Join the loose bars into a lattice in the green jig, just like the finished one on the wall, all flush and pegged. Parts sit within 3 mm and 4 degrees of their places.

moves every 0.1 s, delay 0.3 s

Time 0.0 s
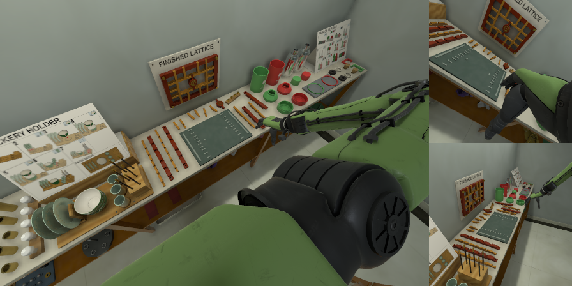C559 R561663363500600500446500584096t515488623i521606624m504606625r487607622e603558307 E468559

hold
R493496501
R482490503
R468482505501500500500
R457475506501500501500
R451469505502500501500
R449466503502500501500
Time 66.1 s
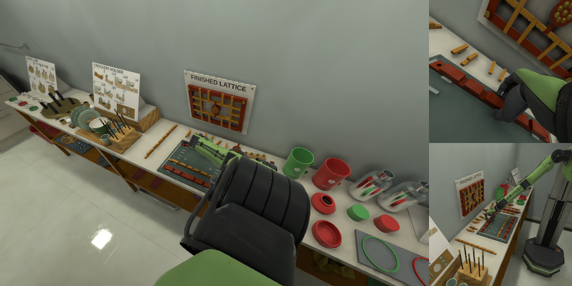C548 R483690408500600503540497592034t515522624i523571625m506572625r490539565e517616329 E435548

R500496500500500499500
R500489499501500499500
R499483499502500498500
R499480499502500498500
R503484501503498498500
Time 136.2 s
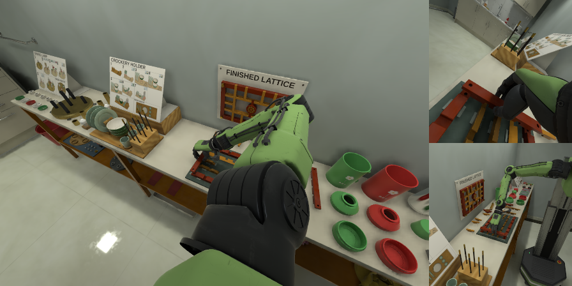C548 R480667377489599504411488544019t515528624i524562626m506563625r490536563e554571344 E435548

hold
hold
hold
hold
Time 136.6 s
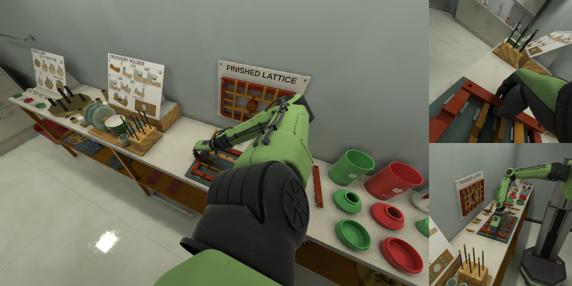C548 R480667376489599504411488544019t515528624i524562626m506563625r490536563e554571344 E435548

hold
R500502500
R500505500
R500506500
hold
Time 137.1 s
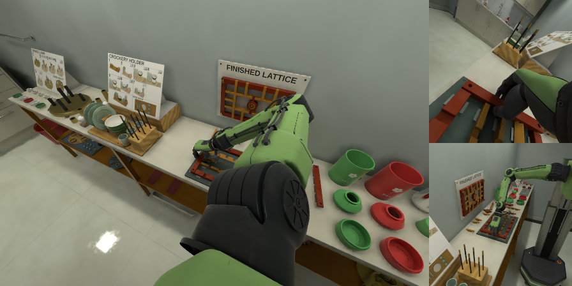C548 R480667376489599504411488544019t515528624i524562626m506563625r490536563e554571344 E435548

hold
R501503500
hold
hold
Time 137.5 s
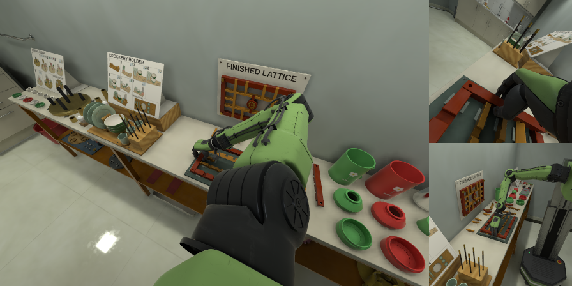C548 R479666377489599505411488544018t515528624i524562626m506562624r490536563e553570345 E435548

R502502501499500499500
R502501501
R501501501
R500501500
R500501498
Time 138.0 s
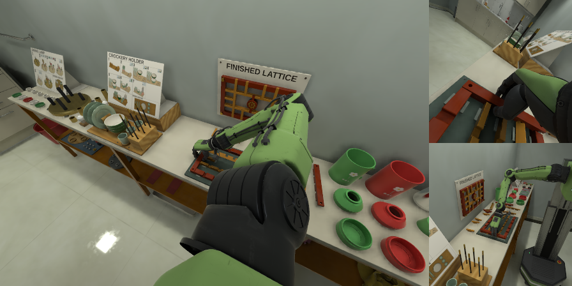C548 R479666377489599504411488544018t515529624i524562626m506562624r490536563e553569345 E435548

R501502498
R502502498499500499500
R503502499
R502502500500500500500
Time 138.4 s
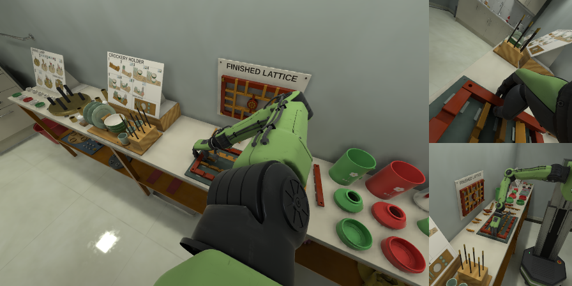C548 R479666377490599504411489544019t515528624i524562626m506562624r490536563e553569345 E435548

R502502501
R501503500501501501500
hold
hold
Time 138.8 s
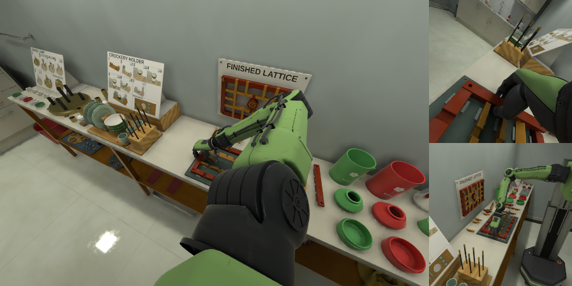C548 R480666377490599503411490544018t515529624i524562626m506563624r490536563e553568345 E435548

hold
hold
hold
hold
hold
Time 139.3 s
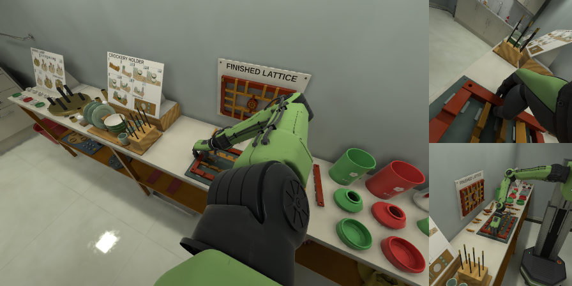C548 R479667377489599504411489545018t515529624i524562626m506563624r490536563e553570345 E435548

hold
R502501501499500499500
R503501502
R501501502
R500501500501500500500
R500501498
R501502497500500500500
R502502498499500499500
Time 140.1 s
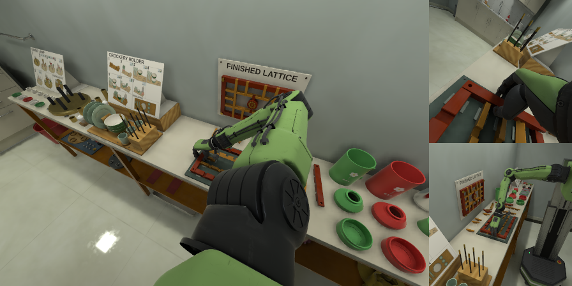C548 R480666377490599503411490545019t515529624i524562626m506563625r490536563e553568345 E435548

R503502499
R503502501
R502502501500500501500
R501503500
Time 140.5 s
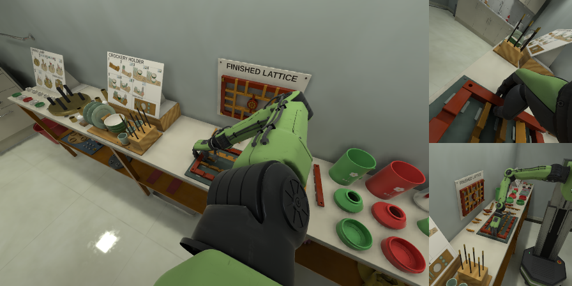C548 R480667376490599504411490544018t515529624i524562626m506563625r490536563e553569345 E435548

R501503499
hold
R501503500500500500500
hold
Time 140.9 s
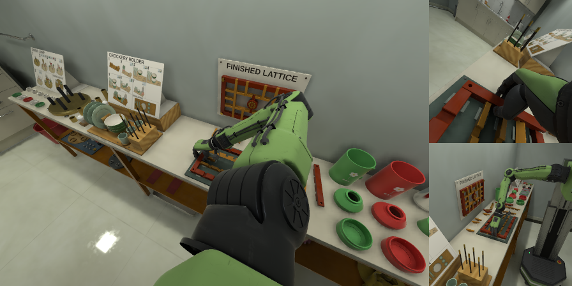C548 R480666377490599503411489544018t515529624i524562626m506563624r490536563e553569345 E435548

hold
hold
hold
hold
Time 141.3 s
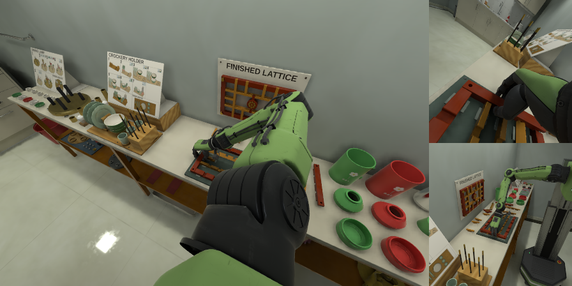C548 R480666377490599504411489544018t515529624i524562626m506563624r490536563e553569345 E435548

R503501501
R503501502499500499500
R501501502500500500500
R499501500
R500501498
R501502496
R502502497499500499500
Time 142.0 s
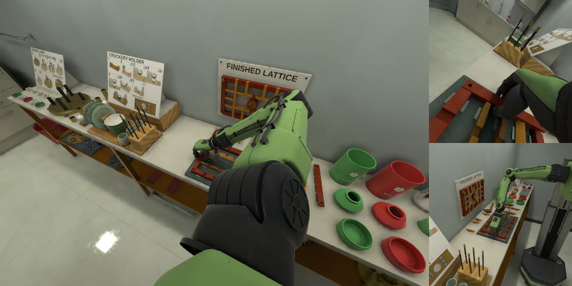C548 R480666377490599503411490544019t515529624i524562626m506563624r490536563e553568345 E435548

R504502499
R503502502
R502502502501500501500
R501503501
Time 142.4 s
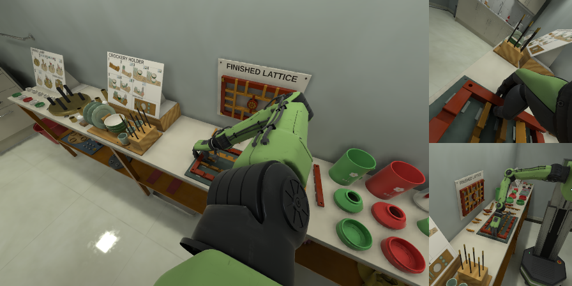C548 R480667376490599503411490544018t515529624i524562626m506563625r490536563e553569345 E435548

R501503499
hold
R501503500500501500500
hold
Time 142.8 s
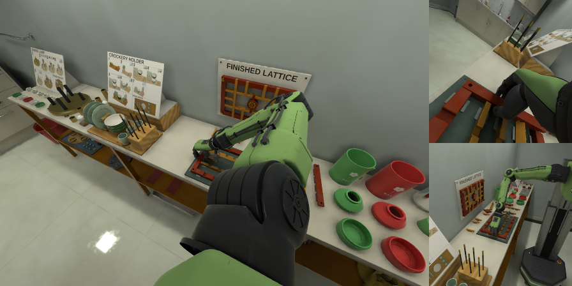C548 R480667377489599504411489544018t515529624i524562626m506563625r490536563e553569345 E435548

hold
hold
hold
hold
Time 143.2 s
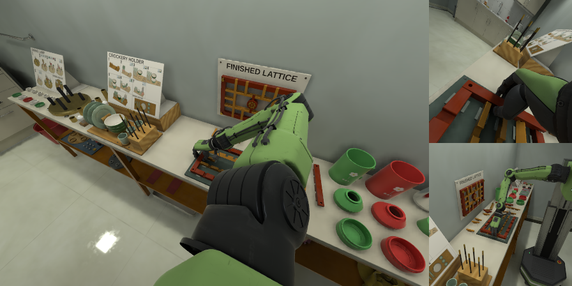C548 R480667377489599504411489545018t515529624i524562626m506563625r490536563e553570345 E435548

R503502502500500499500
R503501503499499499500
R501501502500500500500
R499501500
R500501497
R501502496500500499500
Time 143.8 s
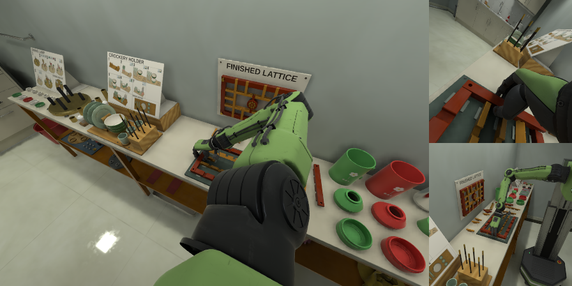C548 R480667377490599503411489544019t515529624i524562626m506563625r490536563e553569345 E435548

R502502498499500498500
R504502500
R504502502499500500500
R503502502500500501500
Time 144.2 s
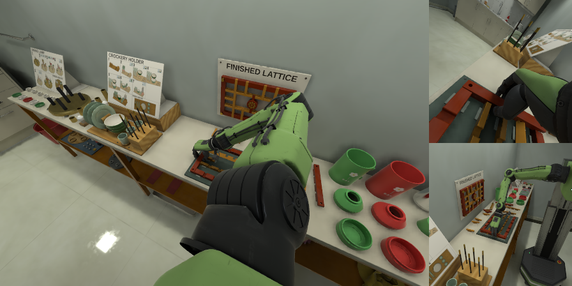C548 R480667376490599504411489544018t515529624i524562626m506563625r490536563e553569345 E435548

R501503500501500501500
R500503498
hold
R501503500500500500500
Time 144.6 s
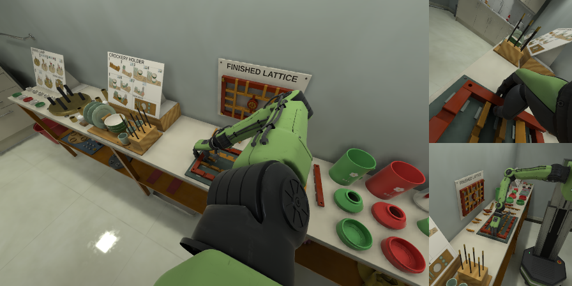C548 R480667377490599503411490544018t515529624i524562626m506563625r490536563e553569345 E435548

hold
hold
hold
hold
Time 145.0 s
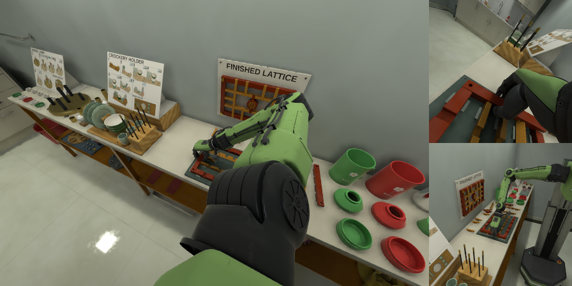C548 R480667377489599504411489544018t515529624i524562626m506563625r490536563e553570345 E435548

hold
Rt501510498i499495499m500495499r500499501
Rt500499500i500499500m500499500r500500501
Rt500499500i500501500m500501500r500501500
Rt500498500i500503500m500503500r500501499
R501501500t500497500i500504500m500504500
Rt500493500i500510499m500507500r500501500
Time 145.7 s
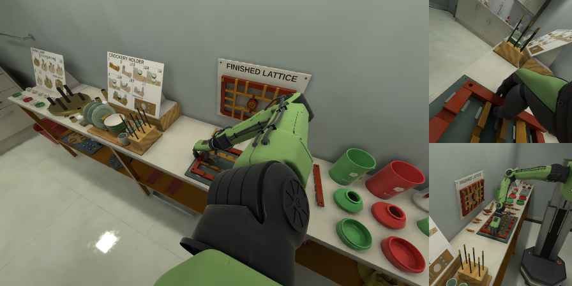C548 R480667377489599504411489544021t515528624i524563627m506564625r490536564e554570344 E435548

Rt500495500i499507499m500505500r500502502
Rr500503502
Rm500501500
Rt501500500i500499500r500502501
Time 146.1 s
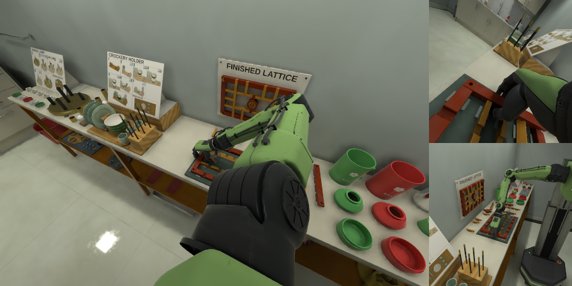C548 R480667376489599504411489544032t514523624i524571626m506570625r490537564e554570344 E435548

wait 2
R500498500
R500493500e500493500
R500484500e500484500
R500476499e498476502
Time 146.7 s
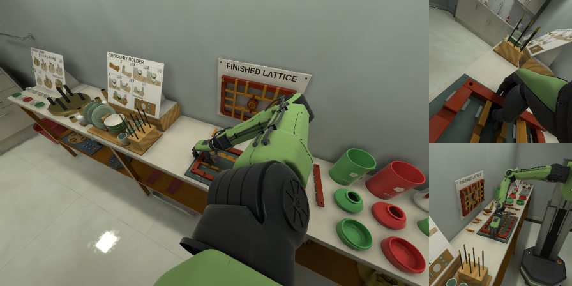C548 R480667376489599504411489544035t515521624i524572625m506572625r490540566e554570344 E435548

R500471499e496470504
R501472499e496471503
R501473499e498474502
R502474499e499476501
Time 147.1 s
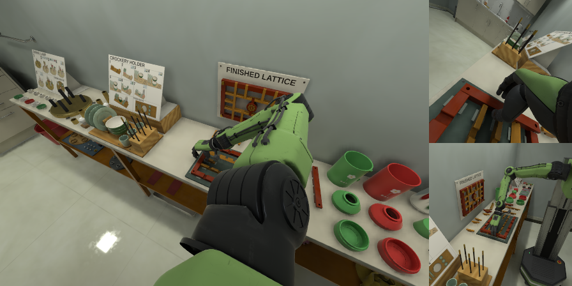C548 R480667377490599504411489544035t515521624i524572625m506572625r490540566e553570344 E435548

R502475499e500478500
R502480499e504484496
R502488499e505492495
hold
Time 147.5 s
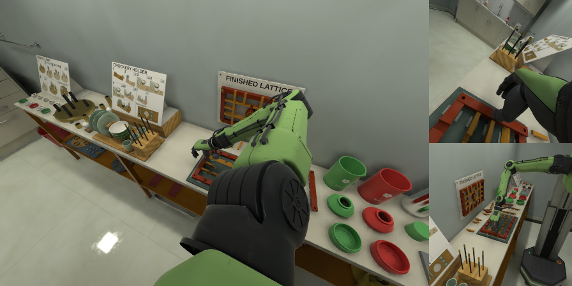C548 R480666377490599503411490544035t515521624i524572625m506572625r490540566e552568345 E435548

hold
hold
hold
R500500500500501500500
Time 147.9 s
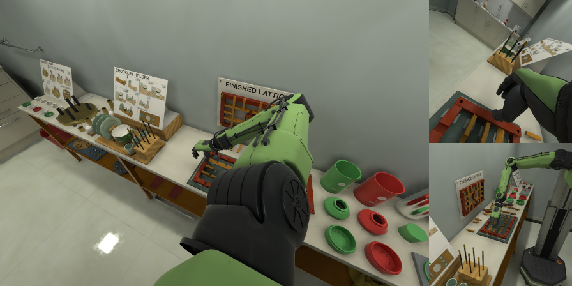C548 R481668377489599504411489544035t515521624i524572625m506572625r490540566e554570344 E435548

R504503500500506499500
R508506501499512498500
R515510502498518498500
R520512502498523497500
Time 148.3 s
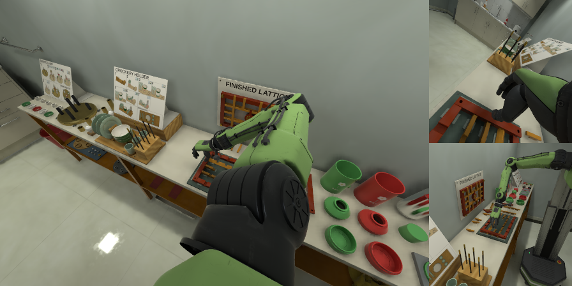C548 R481668377489599504411489545035t515521624i524572625m506572625r490540566e554570344 E435548

R523513501499527497500
R525511501500527498500
R526510500500527498500
R527508499500527498500
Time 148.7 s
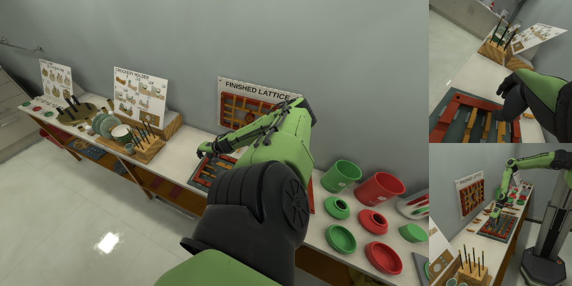C548 R487672377494600504425493565035t515521624i524572625m506572625r490540566e556573342 E435548

R528507498501527499500
R529507497502527499500
R530506495502527499500
R531505494503527499500
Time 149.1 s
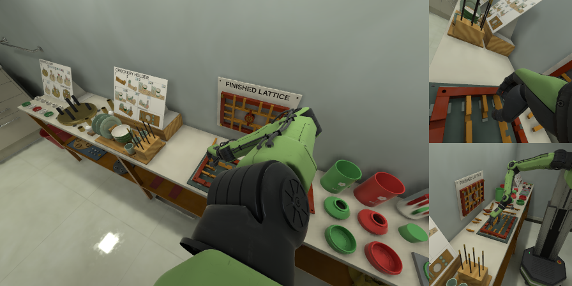C548 R497676378498600505456495590035t515521624i524572625m506572625r490540566e560577337 E435548

R532504494504527499500
R531504493504527500500
R532504492505526500500
R530504492505525500500
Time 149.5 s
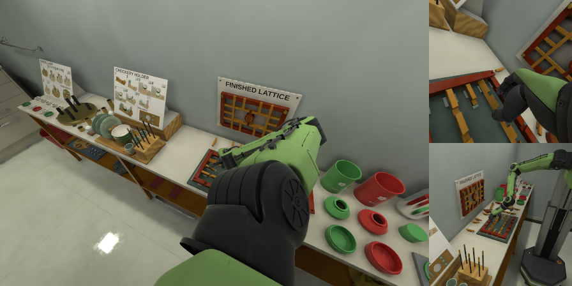C548 R510679376502600508494492599035t515521624i524572625m506572625r490540566e564582333 E435548

R522503493504518499500
R513501495503511499500
R507500498502506499500
R503500499501503500500
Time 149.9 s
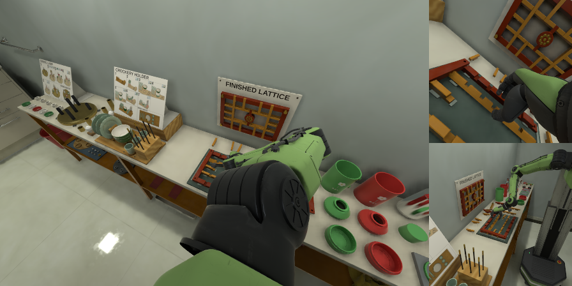C548 R524680374505599514532485594035t515521624i524572625m506572625r490540566e567587327 E435548

hold
hold
R500500500
hold
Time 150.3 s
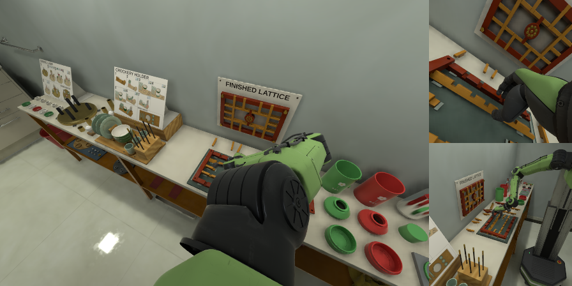C548 R528680372507598516542482589035t515521624i524572625m506572625r490540566e567589325 E435548

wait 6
R500502499
R500508499e500509500
R500516500e500517501
R500521500e500521501
R500519500e500519500
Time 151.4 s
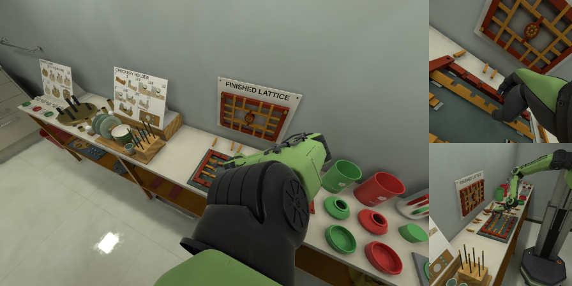C548 R528681372507598516542483589035t515521624i524572625m506572625r490540566e567590325 E435548

R499512499e500513500
hold
hold
hold
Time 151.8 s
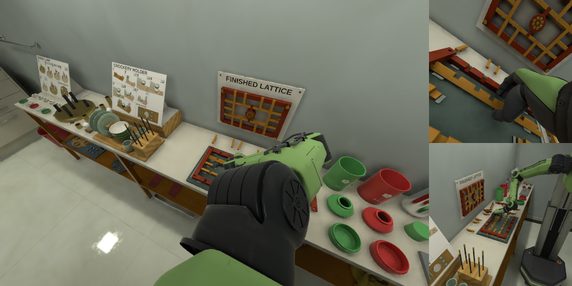C548 R528680372507598516542483589035t515521624i524572625m506572625r490540566e567589325 E435548

hold
Rt500504500i500495500m500496500
Rt500505500m500495500
R500500500i500494500m500495500
Rt500504500i500494500m500495500
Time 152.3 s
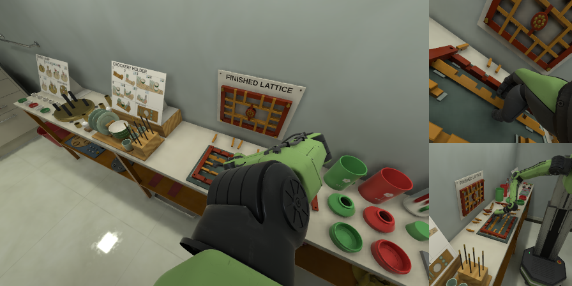C548 R528680372507598516542482589035t515521624i524572625m506572625r490540566e567589325 E435548

Rt500504500i500494500m500495500
Rt500504500i500499500m500495500
Rt500504500m500495500
Rt500504500m500495500
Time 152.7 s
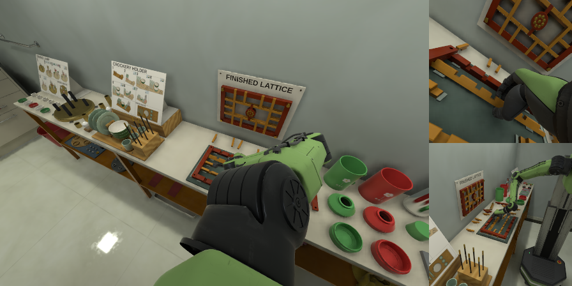C548 R528680372507598516542482589024t515526624i524565626m506566625r490540566e567589325 E435548

Rt499504500m500500499
Rt500502499i500497499m500498499
Rt501509497i499493498m500495498r500500498
Rt502515494i499490497m499490496r500500497
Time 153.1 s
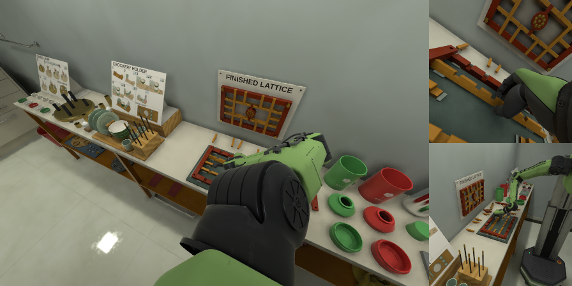C548 R528680372507598516542482589016t516531624i524564626m506561626r490540566e567589325 E435548

Rt502517494i499492497m499490496
Ri499493498r500500497
Rt501514495r500500497
Rt501515495
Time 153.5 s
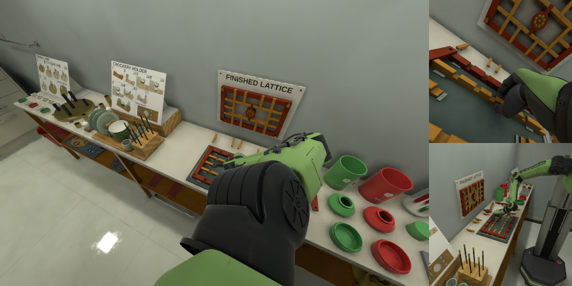C548 R528680372507598516542482589008t516535623i523559624m506558625r490540564e567589325 E435548

Rm500491496r500500497
Ri499493498r500498501
hold
hold
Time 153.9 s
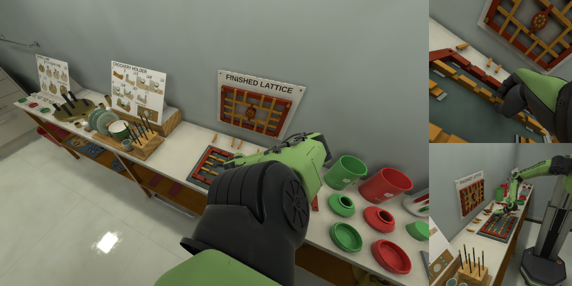C548 R528680372507598516542483589007t515536623i523558624m506558625r490540561e567589325 E435548

Rr500498502
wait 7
R500500500
R501501500
R501502500499500501500
R500502500499500502500
R500502500
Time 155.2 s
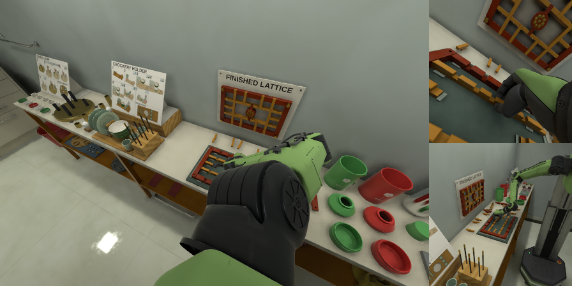C548 R528680372507598516542482589007t515536623i523558625m507558625r490537563e567589325 E435548

R500502500499500501500
R500502500
hold
hold
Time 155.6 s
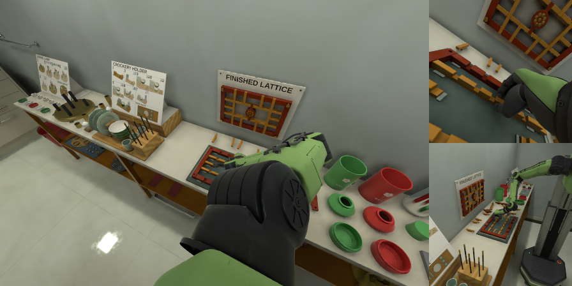C548 R528681373506599516542483589007t516536623i523558625m507558625r490537563e567589325 E435548

hold
R500501500
R499500500500500500500
R499500501
hold
R499501501
R499502501
hold
R500501500
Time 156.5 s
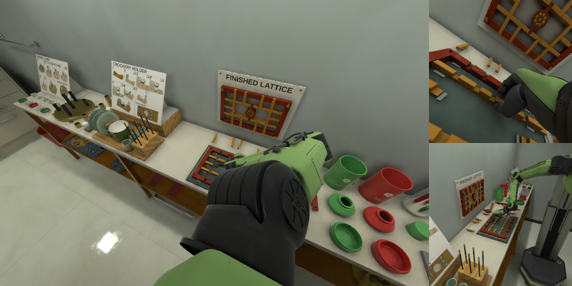C548 R528681373505599516542483589007t516536623i523558625m507558625r490537563e567589325 E435548

hold
R500500500500500500500
hold
hold
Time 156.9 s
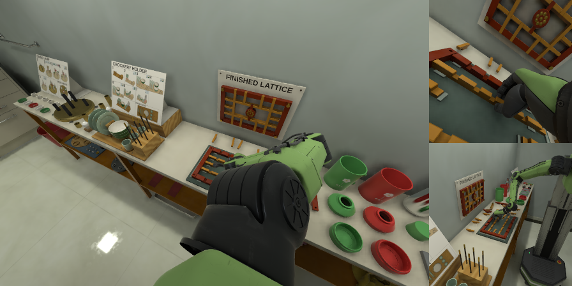C548 R528681373505599515542484589007t516536623i523558625m507558625r490537563e567589325 E435548

hold
Rt500508498i499496499m500495498r500499501
Rt499500500i500499500m500499500r500500501
Rt500499500i500502500m500501500r500501500
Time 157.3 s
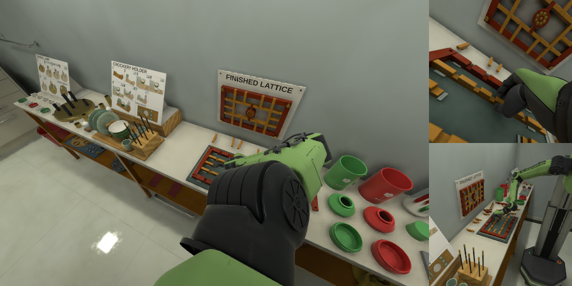C548 R528681373505599515542484589007t516536623i523558625m507558625r490537563e567589325 E435548

Rt500497500i500503500m500503500r500501499
Rt500497500i500504500m500504500
Rt500496500i500504500m500504500
hold
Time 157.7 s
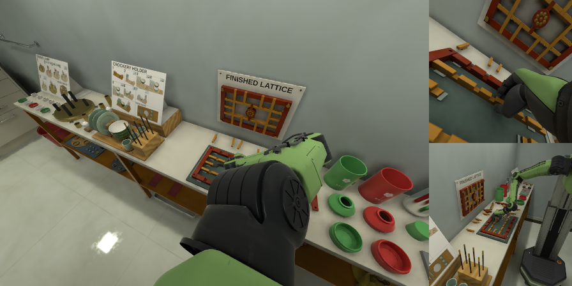C548 R528681373505599515542484589010t515534624i523559625m507559625r490537564e567589325 E435548

Rt500496500i500501500
hold
hold
R500490500502500500500
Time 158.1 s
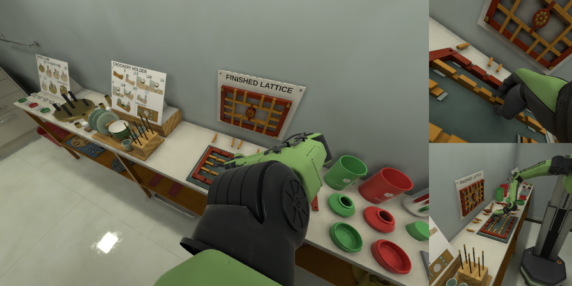C548 R528681373505599515542484589017t515532623i523564625m507564625r490537563e567589325 E435548

R500473500505499500500
R500458499509498499500i500501500m500501500r500501501
R499451498512498497500t500499501m499502500r500502502
R498460497511499497500i500501500r500502503
R498480498506500498500i500501500
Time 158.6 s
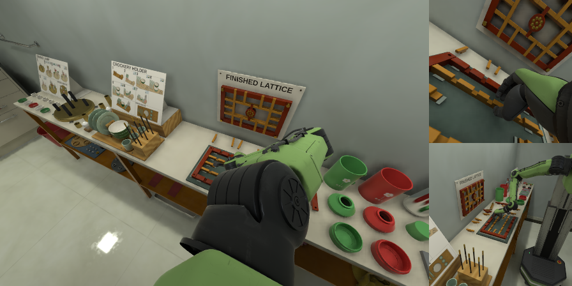C548 R528676373505598519542481589019t515529623i523564625m507564625r490537563e567583329 E435548

Rr500501501
R502499500
hold
hold
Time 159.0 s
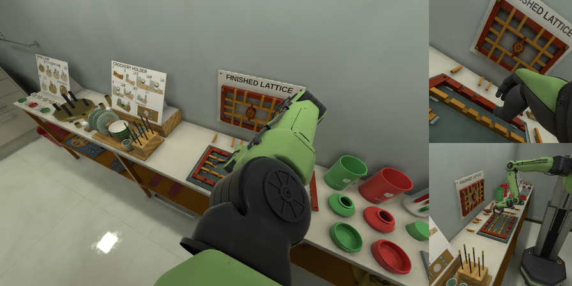C548 R527661372507594533539467586022t515528624i523565625m506566625r490539566e559567342 E435548

B498500500
B492500500
B483500500
B474500500
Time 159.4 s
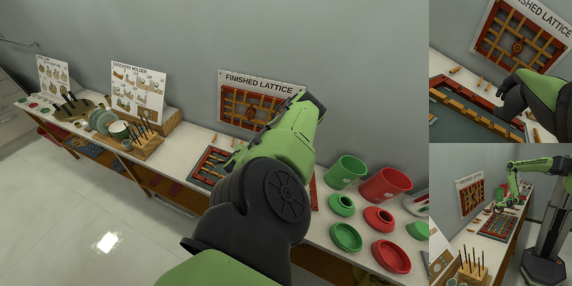C548 R527661372508594533539467586022t515528624i523565625m506566625r490540566e559567341 E435548

B466500500
B458500500
R500499500500500500500 B450500500
B444500500
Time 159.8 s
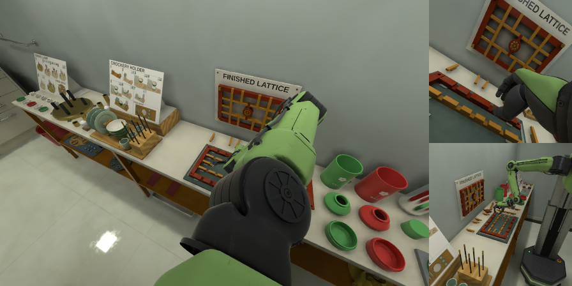C549 R528661372508594533539467586022t515528624i523565625m506566625r490540566e560567341 E435548

B438500500
B434500500
B431500500
B429500500
